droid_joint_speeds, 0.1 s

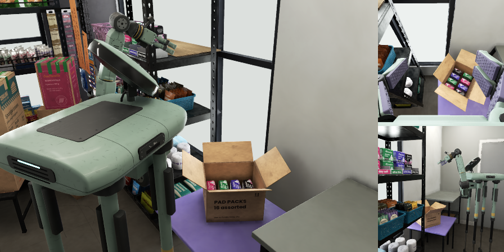R joints -71 113 16 79 72 103 -9, 600 131 1405, 75 -42 -51, -49 -87 0, 106. Torso joints 595. Base. Camera -610 -629 1641, 81 44 -40, 47 -88 -2

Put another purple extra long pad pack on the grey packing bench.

[0.14, -0.25, 0.02, 0.27, -0.12, 0.01, 0.25, 0.45, -0.001, 0.000, 0.000, 0.00]
